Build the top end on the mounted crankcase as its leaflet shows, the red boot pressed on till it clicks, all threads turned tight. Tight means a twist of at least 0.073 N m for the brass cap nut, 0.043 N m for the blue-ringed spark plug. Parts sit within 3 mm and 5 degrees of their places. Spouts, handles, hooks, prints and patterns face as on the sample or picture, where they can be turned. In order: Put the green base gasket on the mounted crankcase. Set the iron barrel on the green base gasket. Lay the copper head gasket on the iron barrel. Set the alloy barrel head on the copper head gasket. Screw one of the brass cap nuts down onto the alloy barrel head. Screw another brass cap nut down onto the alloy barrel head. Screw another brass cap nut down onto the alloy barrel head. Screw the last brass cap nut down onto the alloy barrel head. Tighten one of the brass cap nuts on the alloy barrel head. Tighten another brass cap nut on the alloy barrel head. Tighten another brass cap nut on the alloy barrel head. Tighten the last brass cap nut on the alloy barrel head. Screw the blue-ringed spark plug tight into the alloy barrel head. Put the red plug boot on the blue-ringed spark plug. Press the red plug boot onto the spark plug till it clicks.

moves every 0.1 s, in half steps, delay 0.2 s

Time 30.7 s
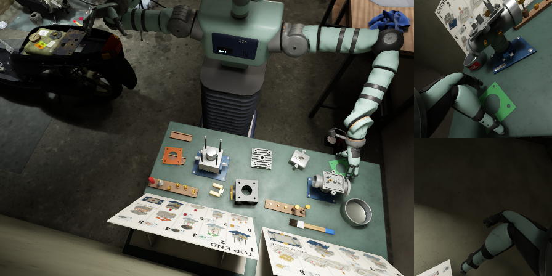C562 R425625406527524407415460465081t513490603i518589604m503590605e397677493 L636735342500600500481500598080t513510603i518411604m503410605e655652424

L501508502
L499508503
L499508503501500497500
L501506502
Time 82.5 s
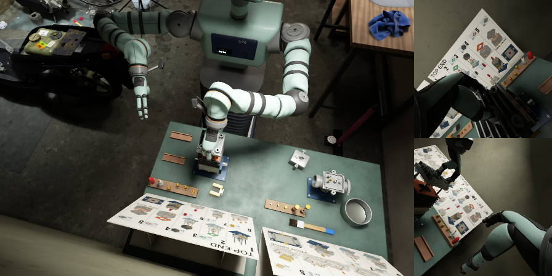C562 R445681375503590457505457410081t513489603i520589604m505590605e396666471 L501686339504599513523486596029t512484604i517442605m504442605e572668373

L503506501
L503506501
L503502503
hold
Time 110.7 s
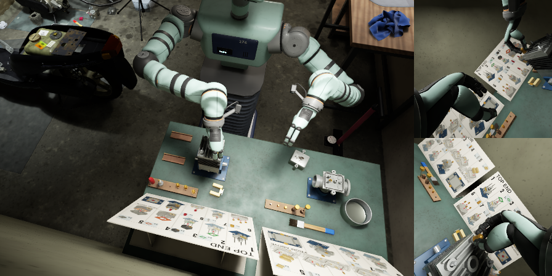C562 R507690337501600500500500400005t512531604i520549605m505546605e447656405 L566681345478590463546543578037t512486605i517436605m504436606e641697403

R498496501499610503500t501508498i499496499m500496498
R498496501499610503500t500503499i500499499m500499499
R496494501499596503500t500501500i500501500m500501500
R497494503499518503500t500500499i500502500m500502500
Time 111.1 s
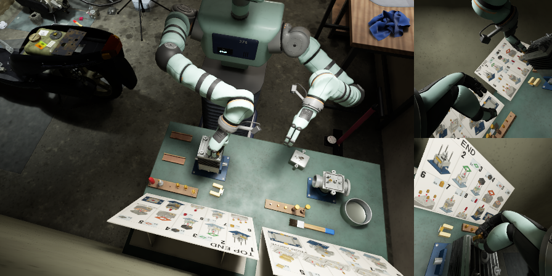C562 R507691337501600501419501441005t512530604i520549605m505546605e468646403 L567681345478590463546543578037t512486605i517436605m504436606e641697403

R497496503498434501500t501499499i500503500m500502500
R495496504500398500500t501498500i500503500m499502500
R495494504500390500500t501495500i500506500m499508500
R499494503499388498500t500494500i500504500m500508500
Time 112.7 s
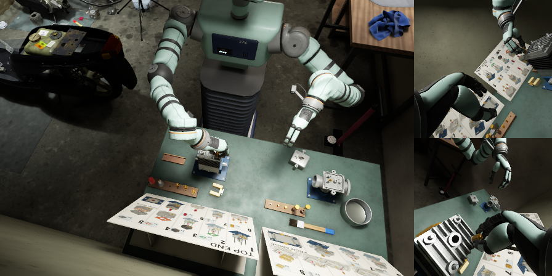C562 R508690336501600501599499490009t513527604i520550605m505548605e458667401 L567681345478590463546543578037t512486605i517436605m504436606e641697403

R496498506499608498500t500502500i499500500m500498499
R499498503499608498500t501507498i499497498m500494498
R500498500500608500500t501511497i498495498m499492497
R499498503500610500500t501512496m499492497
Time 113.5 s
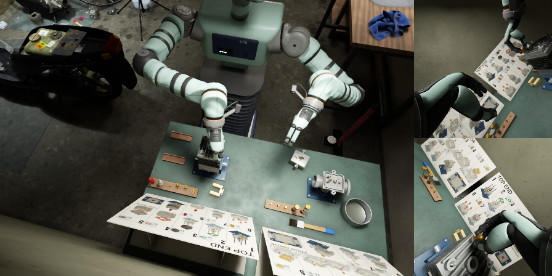C562 R507690337500600500501500400006t513530604i520548605m505548605e447655405 L567681345478590463546543578037t512486605i517436605m504436606e641697403

R497496503500610500500t500509497i499496498m500495498
R497496503498610501500t500504499i500499500m500498499
R497496503498604501500t500500499i500501500m500501500
R498496505498566501500t500499500i500502501m500502500
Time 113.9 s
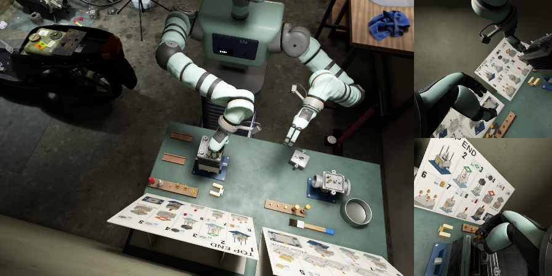C562 R507690337500600501420501440006t513529604i520548605m505547605e468645403 L567681345478590463546543578037t512486605i517436605m504436606e641697402

R498496505498524501500t500499500i500503500m500502500
Rt500498500i500503500m500502500
Rt500495500i500506500m500506500
Rt501494500m500507500
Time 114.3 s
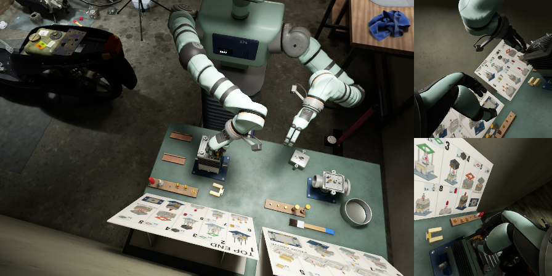C562 R507690337500600500403500477011t512527604i520550605m505549606e487647404 L567681345478590463546543578037t512486605i517436605m504436606e641697402

Rt500496500i500504500
R499498504500498500500t500499500m500502500
R497498503500466500500t500501500
R497498503500422500500
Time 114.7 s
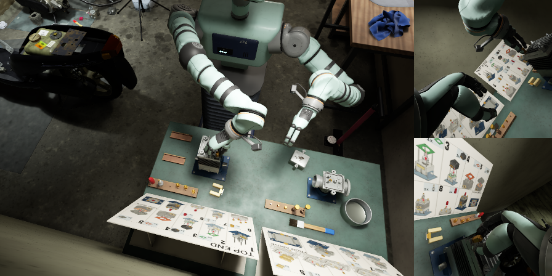C562 R507690337500600500403500476022t513521604i520555605m505556606e487647404 L567681345478590463546543578037t512486605i517436605m504436606e641697403

R496496506499398498500
R496496506499392498500
R497496503499392498500
R499496503502390499500
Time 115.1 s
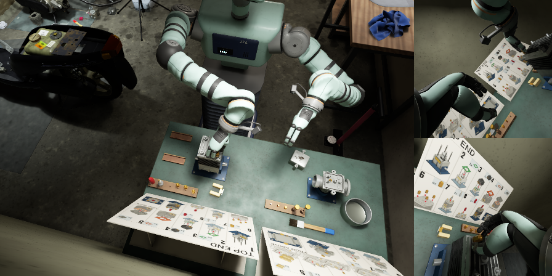C562 R507690337499600500433499426021t513522604i520556605m505556606e469644403 L566681345478590463546543578037t512486605i517436605m504436606e641697402

R499496503502390499500
R498496501499392498500t500501500i500499500m500498500
R496498501499390498500t500502500m500498499
R496498501499390498500t500500501
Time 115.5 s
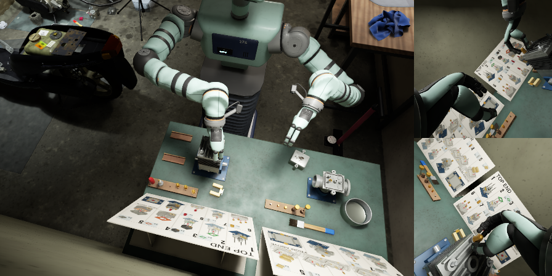C562 R507690337499600500509500400021t513522604i520556605m505556606e448654405 L567681345478590463546543578037t512486605i517436605m504436606e641697403

R496498501501392497500t500504500i500495500m500495500
R498498501501392497500t500505500
R501498502499390498500t500506500i500495500m500496500
R501498502500394500500t500505500i500495500m500495500
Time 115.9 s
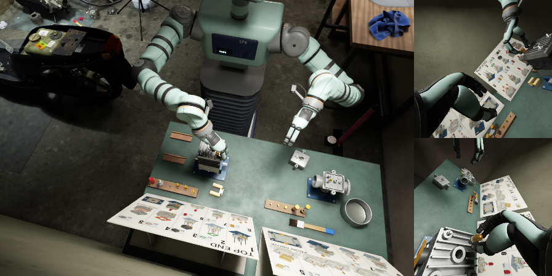C562 R507690337500600500579501439016t513525605i520553605m505552605e444666405 L566681345478590463546543578037t512486605i517436605m504436606e641697403

R499498504498456501500t500505500i500499500m500495500
R499498504498542501500t500502500m500495500
R496496506498592501500t500501499i500502500m500495500
R496498506500606500500t501506498i499497499m500499499
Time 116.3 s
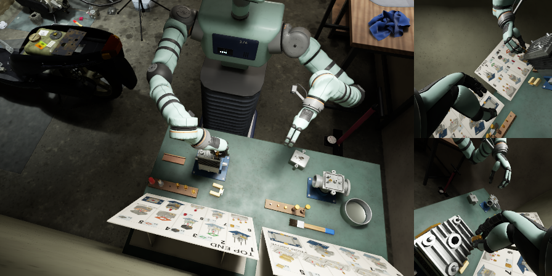C562 R508690336500600500598500482008t513528605i520549606m505547606e456666401 L567682345477590463546543578037t512486605i517436605m504436606e641697403

R499498504499608498500t501510497i499493498m500496497
R501498504499608498500t501514496i499492498m500494496
R501496504500608500500
R499496504500610500500t503513496
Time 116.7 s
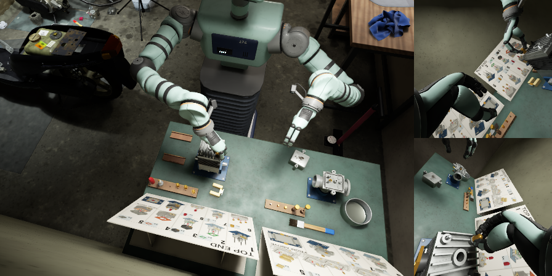C562 R507690337500600500556500417006t512530604i520549605m505547605e443664406 L566681345478590463546543578037t512486605i517436605m504436606e641697403

R501496504498610501500m499493497
R501496502499610503500
R501496502499610503500
R499496503499610503500t504512496m499494497
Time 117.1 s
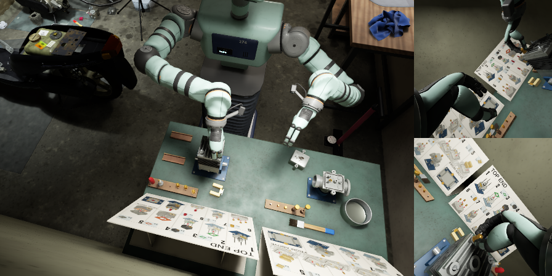C562 R507690337501600500477501403005t511531604i521549605m506547606e449651405 L566681345478590463546543578037t512486605i517436605m504436606e641697403

R498496501499610503500t502506498i499497499m500497499
R498498501501610502500t499500500i500501500m500501500
R496496501498552501500t500499500
R499496503498462501500t500499500i500502500m500502500
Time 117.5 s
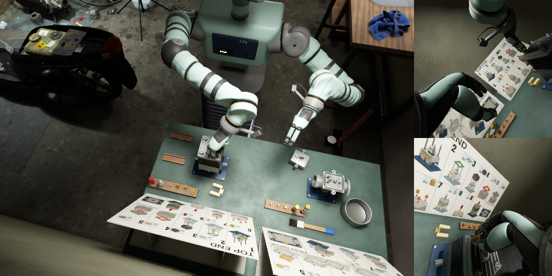C562 R507690337500600501413500451005t511530605i520548605m505547605e473643404 L567681345478590463546543578037t512486605i517436605m504436606e641697403

R495496504500408500500t501498500i500503500m500502500
R495494504500392500500t501497500i500504500m500504500
R499494503498390501500t501493500i500506500m500508500
R501496502499390498500t502494500
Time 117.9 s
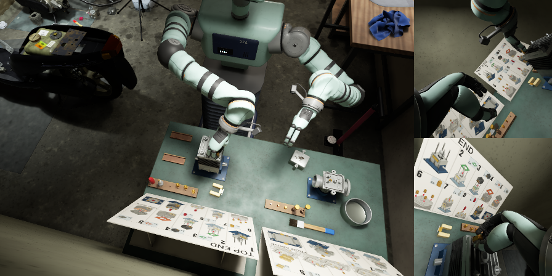C562 R507690337500600501431500428011t511527605i520551605m505549606e470643404 L566681345478590463546543578037t512486605i517436605m504436606e641697402

R499496503499390498500t501496500
R497496503500390500500t501501500i500499500m500499500
R496496501500390500500t500503500
R496496501499390498500m500499500
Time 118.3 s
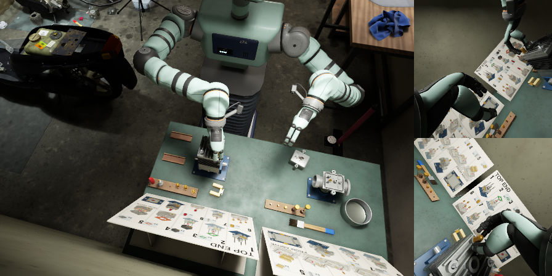C562 R508690337500600500496500400022t512522605i520556605m505556606e448653405 L567681345477590463546543578037t512486605i517436605m504436606e641697403

R496496501499390498500t500507500i500494500m500494500
R498498501499392498500
R498498501499392498500t500506500i500494500m500494500
R499498503500394500500t500506500i499494500m500494500
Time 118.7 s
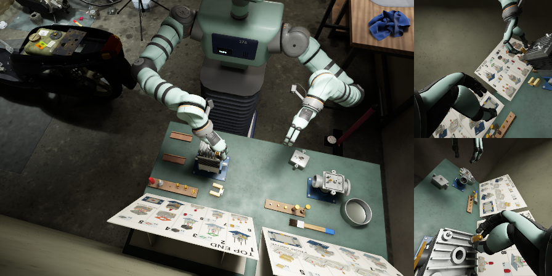C562 R507690337499600500578501438013t512527605i521552606m505552606e443664405 L566681345478590463546543578037t512486605i517436605m504436606e641697403

R499498504498442501500t500503500i499499500m500494500
R499498504498528501500t500501499i499499499m500494499
R495498504500586500500t501508498i499496499m500499499
R496498506500604500500t501514496i499493498m500498498
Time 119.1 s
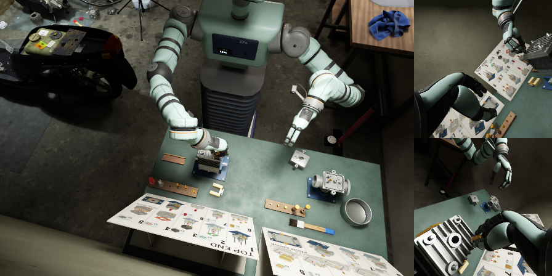C562 R507690336500600500599500485007t513528606i520549606m505546606e457666401 L567682345478590463546543578037t512486605i517436605m504436606e641697403

R498498505500608500500t502517494i499490497m500495496
R501498504497610499500t502515495m499493496
R501498504497610499500
R501498502500610500500t503514495i497492497
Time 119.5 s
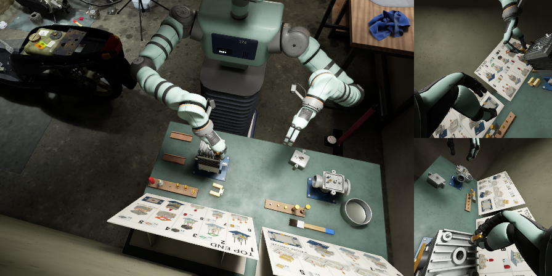C562 R507690337500600501559501420004t512531605i521548606m506547606e443663406 L566681345478590463546543578037t512486605i517436605m504436606e641697403

R500496500500610500500
R498496501498610501500
R498498501499610503500
R498496501499610503500
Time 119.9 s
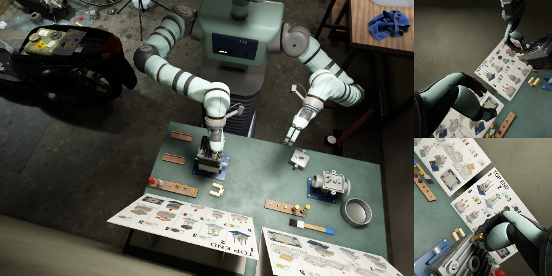C562 R507690337501600501491501400003t511531605i521547606m504547605e449651405 L567681345478590463546543578037t512486605i517436605m504436606e641697403

R496496501499610503500t502508498i499496499m500497499
R496498501499610503500t500501500i500499500m500499500
R496496501498588501500t500499500i500501500m500501500
R497496503498544501500i500502500m500502500
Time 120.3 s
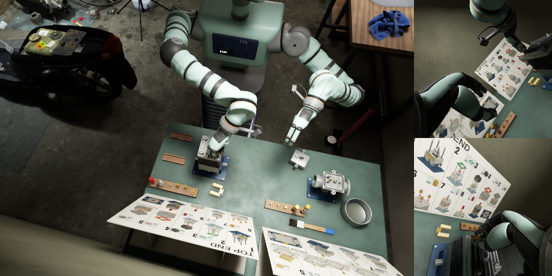C562 R507690337500600501414500448004t512530605i520547606m504546605e472643404 L567681345478590463546543578037t512486605i517436605m504436606e641697403

Rt501499500i500503500m500503500
Rt501498500i500504500m500503500
R498496505t501493499i500508500m500508500
Rt502493499
